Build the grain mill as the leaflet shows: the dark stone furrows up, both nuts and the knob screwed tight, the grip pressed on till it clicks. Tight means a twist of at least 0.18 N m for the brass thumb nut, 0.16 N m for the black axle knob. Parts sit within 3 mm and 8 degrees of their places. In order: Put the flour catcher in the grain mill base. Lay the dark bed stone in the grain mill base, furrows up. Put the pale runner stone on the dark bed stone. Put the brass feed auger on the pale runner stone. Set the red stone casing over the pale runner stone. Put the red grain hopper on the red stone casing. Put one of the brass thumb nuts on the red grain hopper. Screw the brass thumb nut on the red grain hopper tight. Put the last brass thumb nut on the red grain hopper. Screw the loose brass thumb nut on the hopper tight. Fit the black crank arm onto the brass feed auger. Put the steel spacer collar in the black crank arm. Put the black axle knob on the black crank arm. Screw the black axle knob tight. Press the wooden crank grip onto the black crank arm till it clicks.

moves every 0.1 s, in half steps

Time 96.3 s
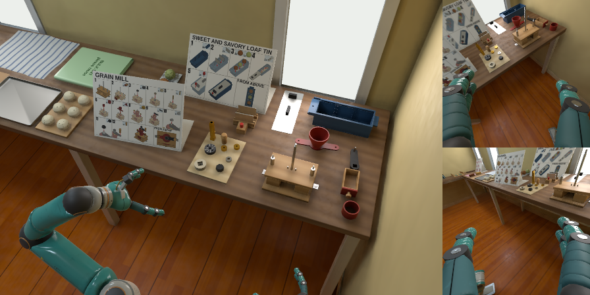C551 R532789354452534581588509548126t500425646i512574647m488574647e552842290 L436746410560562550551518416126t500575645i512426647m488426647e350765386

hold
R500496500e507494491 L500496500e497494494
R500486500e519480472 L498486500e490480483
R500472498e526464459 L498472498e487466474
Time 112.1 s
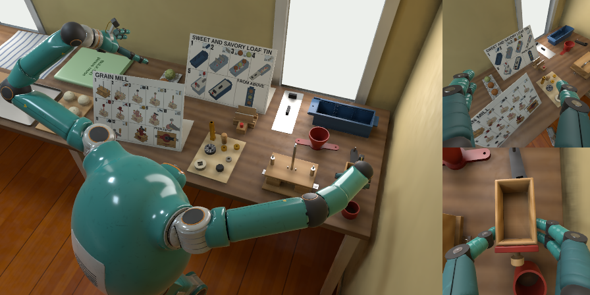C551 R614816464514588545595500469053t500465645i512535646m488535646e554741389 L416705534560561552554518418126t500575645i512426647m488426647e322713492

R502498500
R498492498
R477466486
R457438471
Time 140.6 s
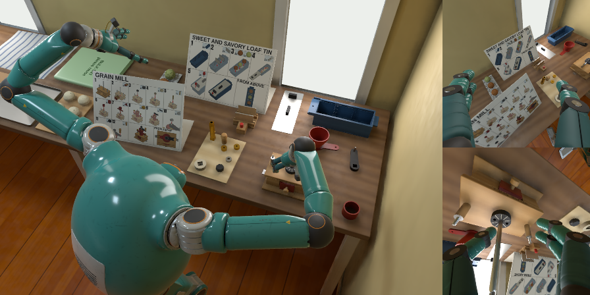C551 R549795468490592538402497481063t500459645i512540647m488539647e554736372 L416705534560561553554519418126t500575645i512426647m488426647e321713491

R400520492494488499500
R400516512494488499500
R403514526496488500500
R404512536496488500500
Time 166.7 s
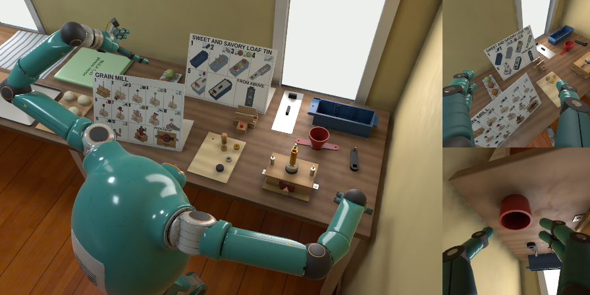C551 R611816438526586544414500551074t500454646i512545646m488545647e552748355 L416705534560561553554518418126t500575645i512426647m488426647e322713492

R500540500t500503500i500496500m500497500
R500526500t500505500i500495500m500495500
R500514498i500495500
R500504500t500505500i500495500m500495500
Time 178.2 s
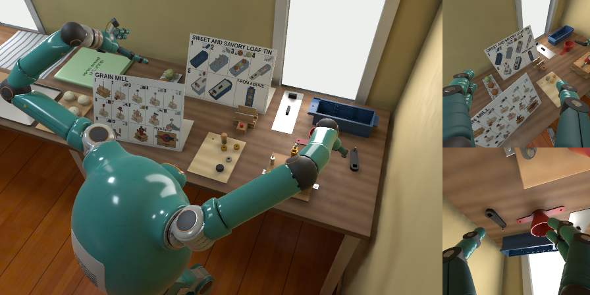C551 R593794488526589537418500557100t500441645i512557647m488558647e546716404 L416705534559561553554518418126t500575645i512426647m488426647e322713491

B504488521
B507480536
B510474546
B512471551
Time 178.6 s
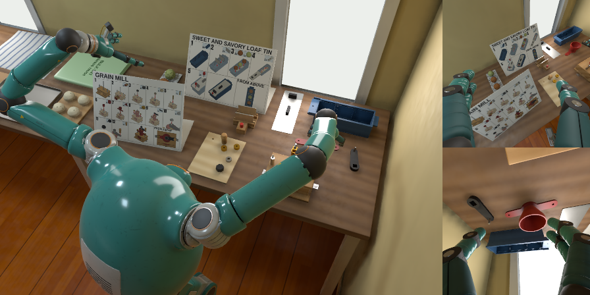C551 R593794503521589540412500547100t500441645i512557647m488558647e553716413 L411705529553561559563518424126t500575645i512426647m488426647e322713478

B511472549
B509476542
B507482531
B503491517
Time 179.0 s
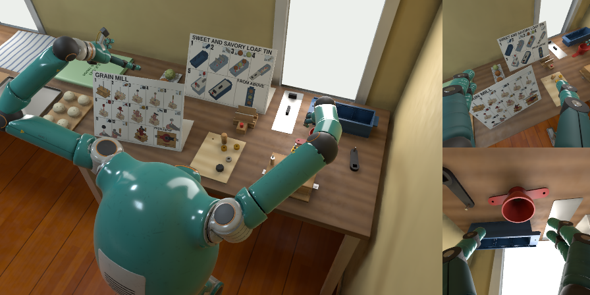C551 R591794518517589542407500537100t500441645i512557647m488558647e563717425 L407705523546561565571519432126t500575645i512426647m488426647e325713461

hold
hold
hold
hold
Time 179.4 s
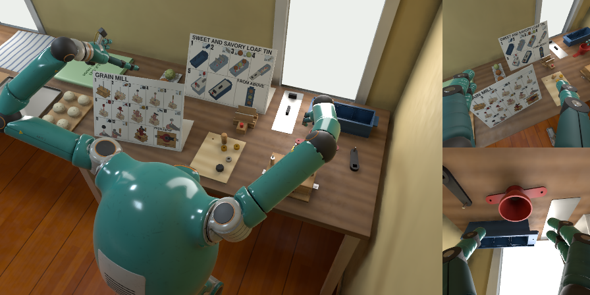C551 R590794519517589542407500537100t500441645i512557647m488558647e563716426 L406705523546561565571518432126t500575645i512426647m488426647e324713460

hold
hold
hold
hold
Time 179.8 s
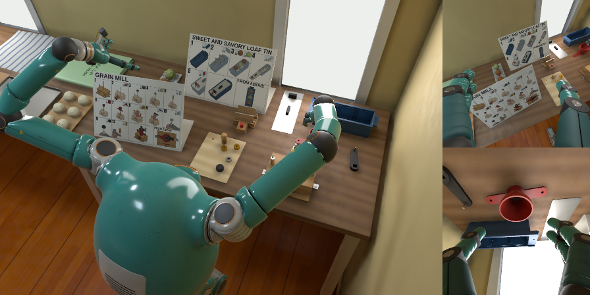C551 R590794519517589542407500537100t500441645i512557647m488558647e563716426 L406705523546561565571518432126t500575645i512426647m488426647e325713460

hold
R502508502
R508542519
R514572536
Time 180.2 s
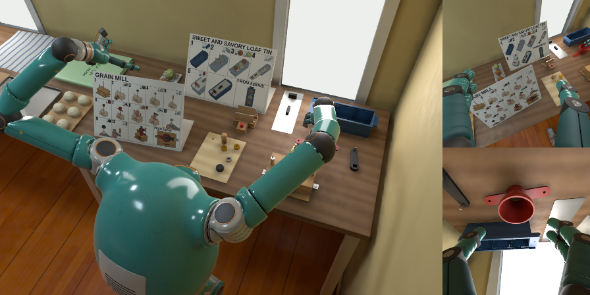C551 R591800521516589542407500537100t500441645i512557647m488558647e563720428 L406705523546561565571519432126t500575645i512426647m488426647e325713459

R511558527
R505518511
R500498500
hold
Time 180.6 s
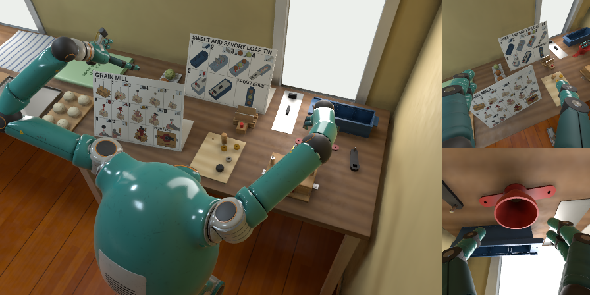C551 R592805524517589542407500537100t500441645i512557647m488558647e562726433 L406705523546561565571519432126t500575645i512426647m488426647e325713460

hold
hold
hold
R502500500
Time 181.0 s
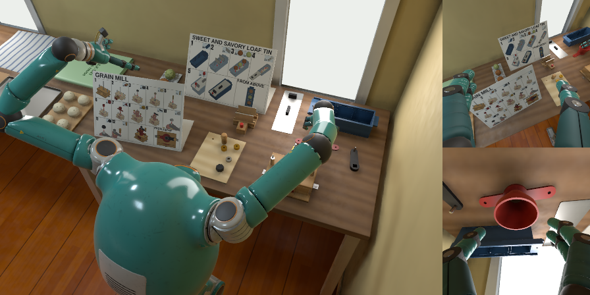C551 R592805524517589542407500537100t500441645i512557647m488558647e562726433 L407705523546561565571518432126t500575645i512426647m488426647e325713460

hold
R500500502
hold
hold
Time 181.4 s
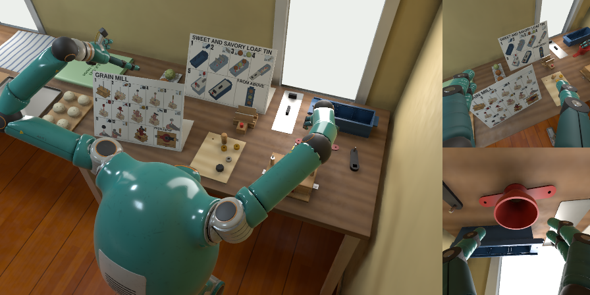C551 R592805524517589542407500537100t500441645i512557647m488558647e561727433 L407705523546561565571518432126t500575645i512426647m488426647e325713459

R500526500
R500550500
R500556500
R500540502t500505500i500496500m500496500
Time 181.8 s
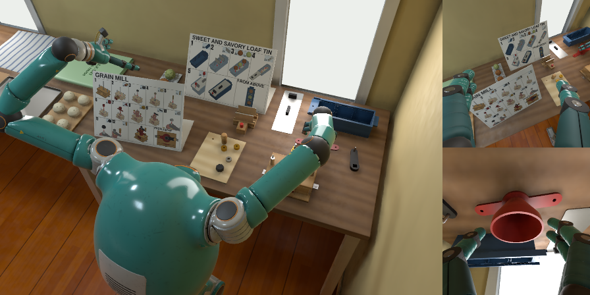C551 R593814524517589542407500537099t500441645i512557647m488558647e561732434 L407705523546561565571518432126t500575645i512426647m488426647e325713460

R500524502t500506500i500495500m500495500
R500512500i500495500m500495500
Ri500495500m500495500
Ri500495500m500495500
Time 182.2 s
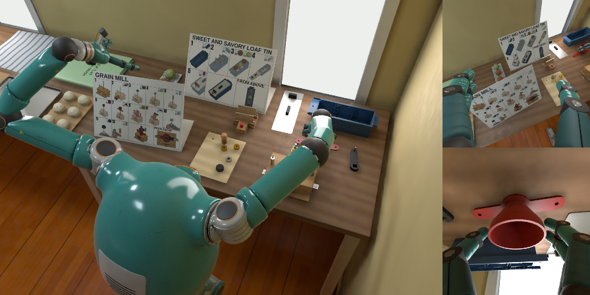C551 R593816524517589542407500537089t500446645i512552646m488552647e561734435 L407705523546561565571518432126t500575645i512426647m488426647e325713459

Rt500502500i500495500m500495500
Rt500503500i500495500m500495500
Rt500504500i500495500m500495500
Rt500504500i500495500m500495500
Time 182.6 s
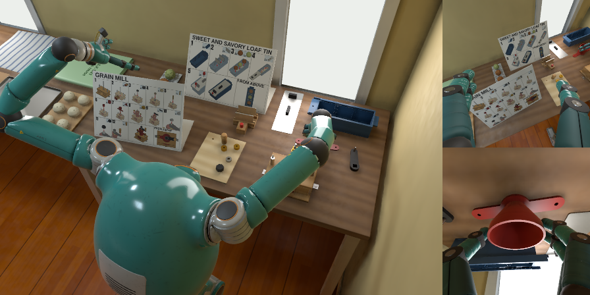C551 R592817524517589542407500537079t500450645i512546646m488546647e561734435 L407705523546561565571518432126t500575645i512426647m488426647e325713459

Rt500504500i500495500m500501500
Rt500499500i500499500m500499500
Rt500506500i500495500m500494500
R500498500t500513500i500490500m500489500
R500486500t500518499i500486499m500486499
R500472500
R500454500t500519498i500485498m500485498
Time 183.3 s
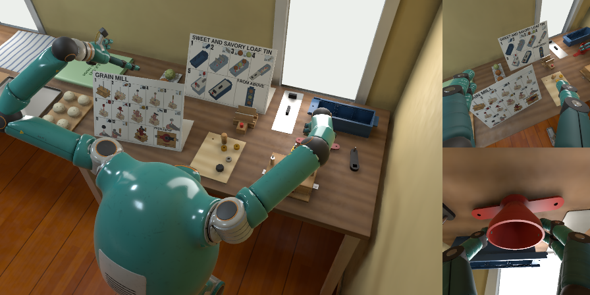C551 R592814524517589542407500537075t500452646i512543647m488544647e561732435 L407705523546561565571518432126t500575645i512426647m488426647e325713460

R500448500
R500462500m500485499
hold
hold
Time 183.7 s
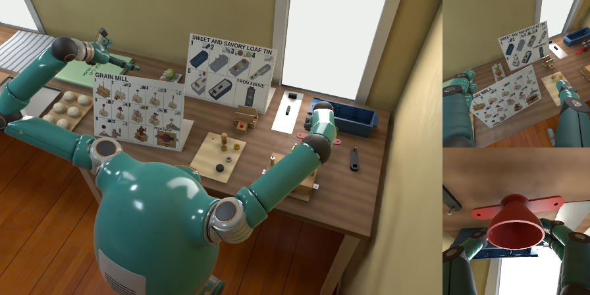C551 R592807524517589542407500537074t500452645i512542646m488544647e562728433 L407705523546561565571518432126t500575645i512426647m488426647e325713459

hold
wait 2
R500498500
R500498498
hold
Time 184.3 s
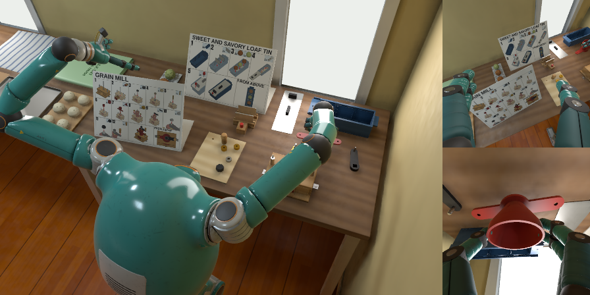C551 R592806524517589542407500537074t500452645i512542646m488544647e562728433 L407705523546561565571518432126t500575645i512426647m488426647e325713459

hold
hold
R484462484
R467426466
R460408456
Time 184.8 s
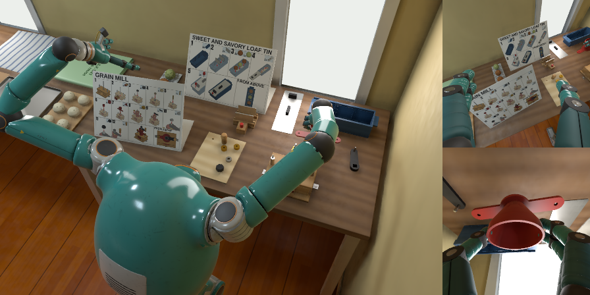C551 R589798521517589543407500537074t500452645i512542646m488544647e562719428 L407705523546561565571518432126t500575645i512426647m488426647e325713460

R459418453498502500500e506432444
R459420453e509444437
R457424451498504500500e509454437
R451426449e502452438
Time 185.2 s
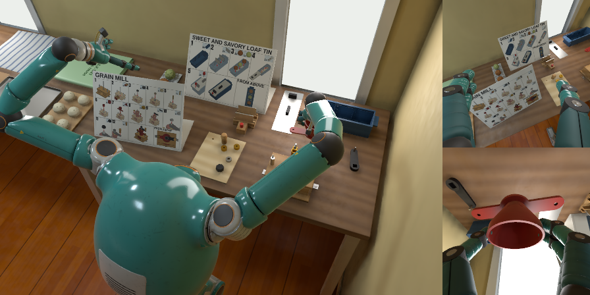C551 R580781510518589542408500538074t500452645i512542646m488544647e564706415 L407705523546561565571518432126t500575645i512426647m488426647e325713459

R445430444500504500500e496450441
R444438440498504502500e500466440
R446434440500506502500e505476436
R451450433498506502500e503480436
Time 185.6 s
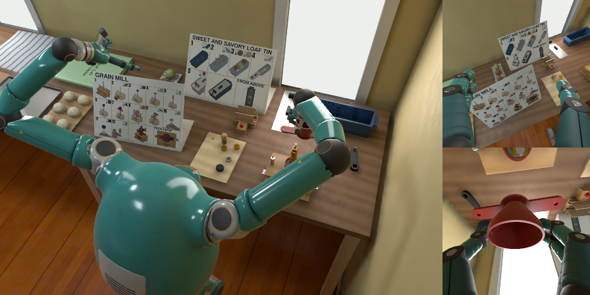C551 R568768497519589541409500542074t500452645i512542646m488544647e564698402 L407705523546561565571518432126t500575645i512426647m488426647e325713460

R453440431500506500500e495472431
R456450421498508500500e505494434
R464456424498506500500e513510433
R481474452498504500500
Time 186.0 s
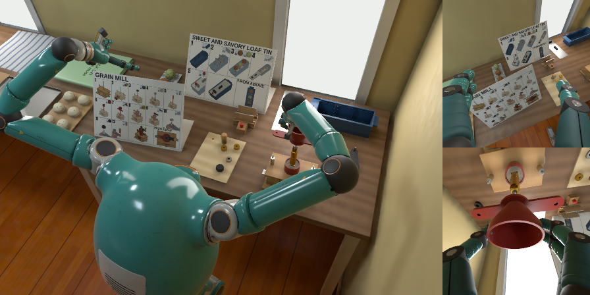C551 R559757483521589541411500546074t500452645i512542646m488544647e565696386 L406705523546561565571518432126t500575645i512426647m488426647e325713459

R496492483
R500500500
hold
hold
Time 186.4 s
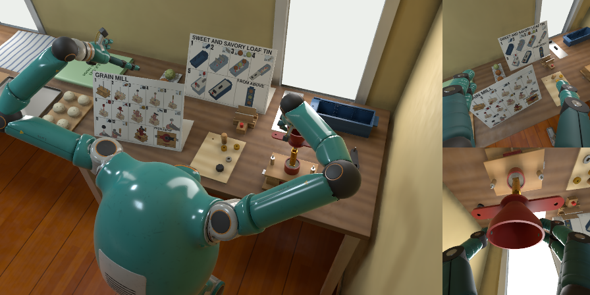C551 R558755479522589540412501547074t500452645i512542646m488544647e565696385 L407705523546561565571518432126t500575645i512426647m488426647e325713460

hold
R498530500500500502500
R496562500
R498580498
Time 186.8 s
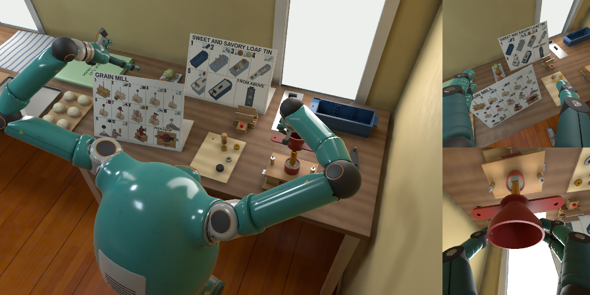C551 R558760479521589539412500547074t500452645i512542646m488544647e566698386 L406705523546561565571518432126t500575645i512426647m488426647e325713459

R500582498
R498584498e508516521
R498578500e510520523
R498548500
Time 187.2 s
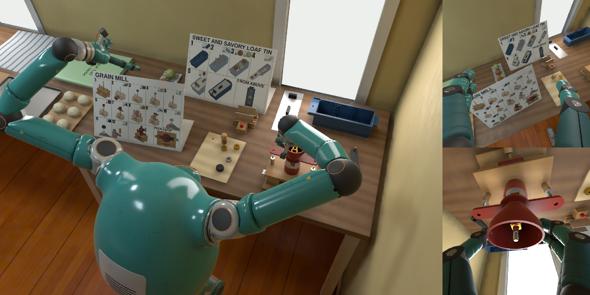C551 R557778479521590539412500547074t500452645i512542646m488544647e569702390 L407705523546561565571518432126t500575645i512426647m488426647e325713460

hold
hold
hold
R502506500
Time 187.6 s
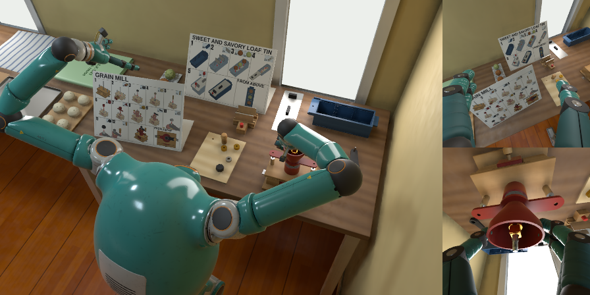C551 R557782479521589540411500547074t500452645i512542646m488544647e569703391 L407705523546561565571519432126t500575645i512426647m488426647e325713460

R502514500
R502516500
R500514500
R500514500
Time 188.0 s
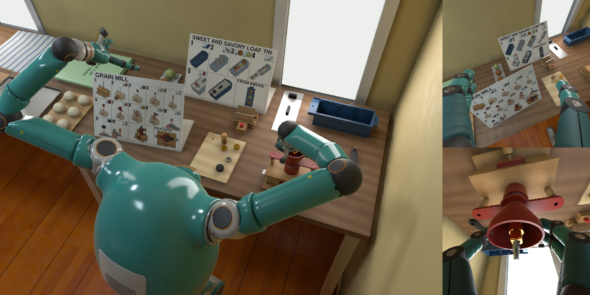C551 R558785479521589539412500547074t500452645i512542646m488544647e569704392 L407705523546561565571518432126t500575645i512426647m488426647e325713460

R498516498
R498514498e508516503
R500512500e510520501
R500508500
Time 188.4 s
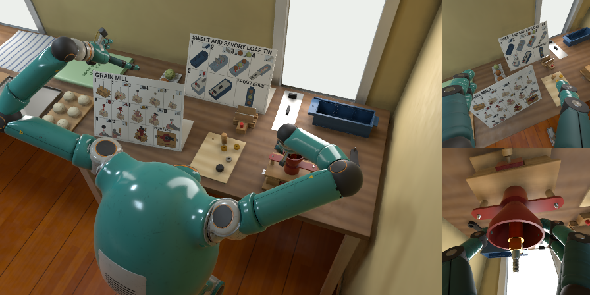C551 R557788479521589540412500547074t500452645i512542646m488544647e571707392 L407705523546561565571519432126t500575645i512426647m488426647e324713459

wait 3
Rt500514499i500490499m500489499
R500498500t500505500i500496500m500496500
Rt500499500i500501500m500501500
Rt500498500i500502500m500502500
Rt500497500i500503500m500503500
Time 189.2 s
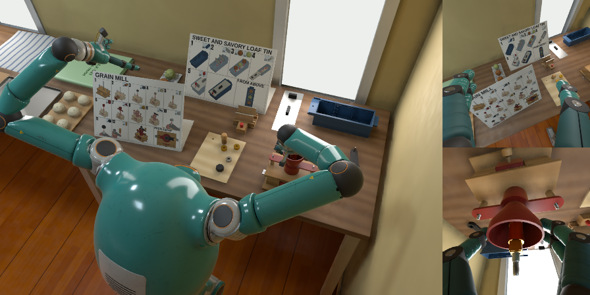C551 R557789479521589539412500547079t500449645i512545646m488546647e571707393 L407705523546561565571518432126t500575645i512426647m488426647e325713460

Rt500496500i500504500m500504500
Rt500489500i500514500m500512500
Rt500493500
Ri500509500
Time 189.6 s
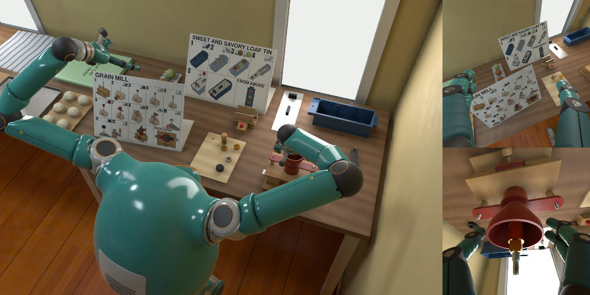C551 R557789479521589539412500547099t500441645i512557647m488556647e571707393 L407705523546561565571518432126t500575645i512426647m488426647e325713459

Ri500503500
hold
R500494498
R497470492
R491442485500498500500t500506500i500496500m500496500
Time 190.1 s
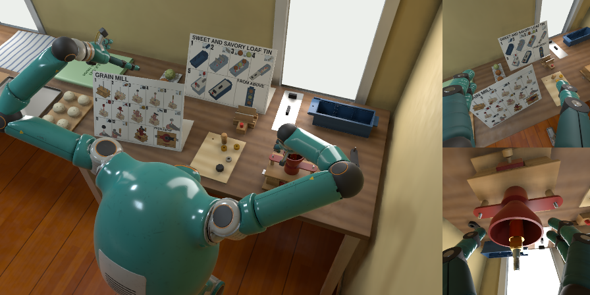C551 R557786478521590539412500547100t500441645i512558647m488558647e571707391 L407705523546561565571518432126t500575645i512426647m488426647e325713460

R480428476500496498500t500513500i500488500m500488500
R469432471496490498500m500488500
R446456474487470493500i500489500m500488500e484472494
R425482486479452486500t500504500i500488500m500488500
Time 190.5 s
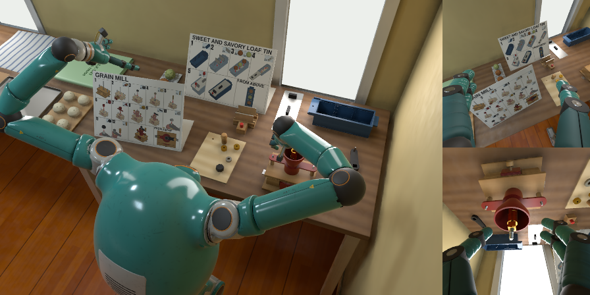C551 R550773473519590538407504536076t500453645i512547647m488546647e569702385 L407705523546561565571519432126t500575645i512426647m488426647e324713459

R413498503476444483500t500503500i500488500m500488500
R416508519475442485500t500505500i500488500m500488500
R422512538477440488500t500508500i500488500m500489500
R426516551479440490500t500511500i500495500m500495500e462484597
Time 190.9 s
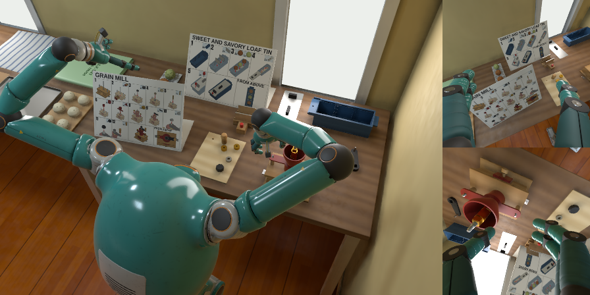C551 R532774476516594530402519491057t500458646i512532647m488532647e563697401 L407705523546561565571519432126t500575645i512426647m488426647e324713459

R432520559479440490500t500512500i500495500m500495500e455492602
R435524568481438492500t500501500m500498500e457506600
R442526572481438494500t500505499i500492499m500493499
R450532573483438494500t500502500i500499500m500499500
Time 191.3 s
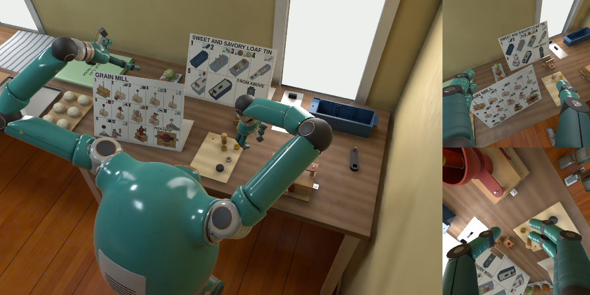C551 R517779490511597520418520446043t500466645i512527647m488527647e554697423 L406705523546561565571519432126t500575645i512426647m488426647e325713459

R456542572484438496500t500508499i500496499m500496499
R463554571484436496500t500502500i500502500m500502500
R471566567484436498500t500502500
R475572562486436501500
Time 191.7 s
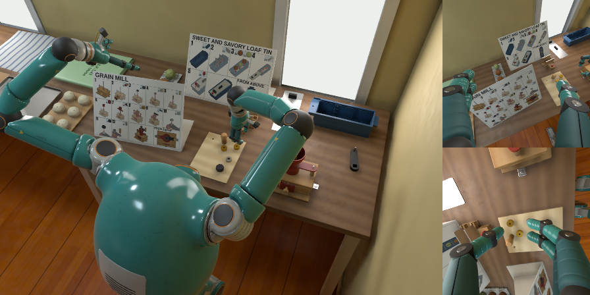C551 R509790505506599511453513413037t500472645i512526646m488526646e546710441 L407705523546561565571519432126t500575645i512426647m488426647e325713460

R480580556488436501500
R484582555488436501500
R487586551488436503500
R489582547489440505500
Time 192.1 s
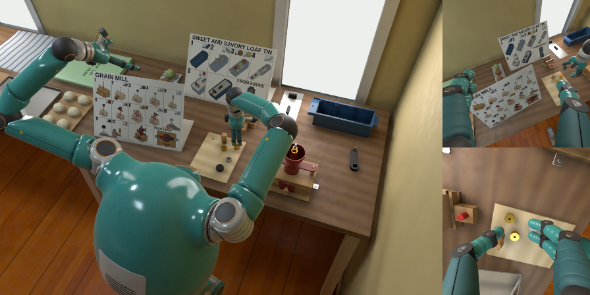C551 R505808517502600502499502400038t500472645i512527646m488527646e538728453 L407705523546561565571519432126t500575645i512426647m488426647e325713460

R493550527496462504500
R499516510
R502498502502498500500
hold
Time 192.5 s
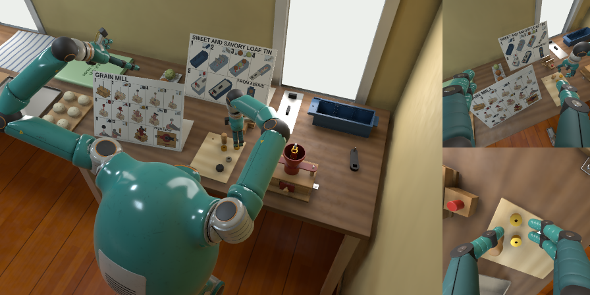C551 R504815521500600500515500401038t500472645i512527646m488527646e534735456 L407705523546561565571519432126t500575645i512426647m488426647e324713459

hold
R502524502
R502548504
R502552502
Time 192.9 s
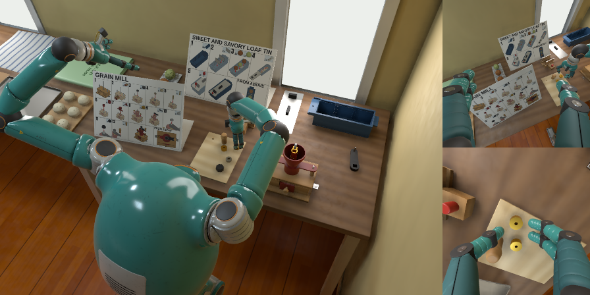C551 R504820521500600500515500401038t500472645i512527646m488527646e534738457 L407705523546561565571518432126t500575645i512426647m488426647e325713459

R502540502t500503500i500496500m500497500
R500524500t500504500m500496500
R498512500t500504500i500495500m500496500
Rt500504500i500495500m500496500
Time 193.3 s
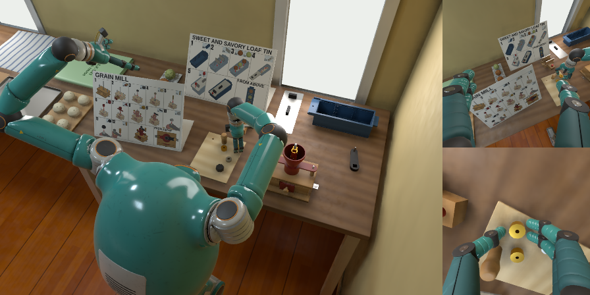C551 R505826522500600500515500401031t500475645i512523646m488524646e533742458 L407705523546561565571518432126t500575645i512426647m488426647e325713459

Rt500504500i500496500m500496500
Rt500504500i500495500m500496500
Rt500504500i500495500m500496500
Rt500504500i500495500m500496500
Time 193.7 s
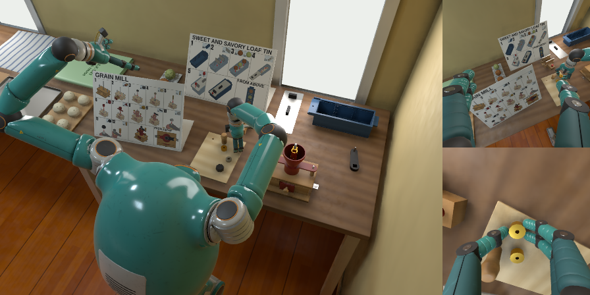C551 R504826522500600500515500401021t500480645i512518647m488519646e533742458 L407705523546561565571518432126t500575645i512426647m488426647e325713459

Rt500504500i500495500m500496500
Rt500499500i500501500m500499500
Rt500504498i500496498m500497499
Rt500509497i500492497m500494498
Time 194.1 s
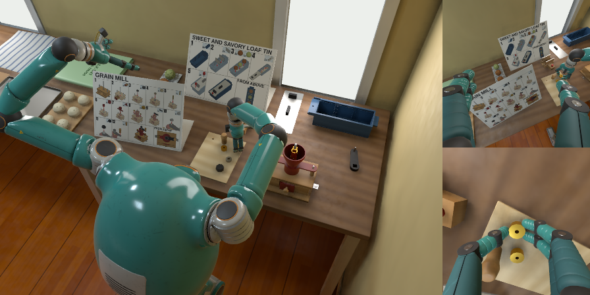C551 R504826522500600500515500401019t500481645i512517646m488517646e533742458 L407705523546561565571518432126t500575645i512426647m488426647e325713459

R500498500t500511496i500491497m500493497
R500486500
R500472500t500510496i500491497m500493497
R500456500m500493498
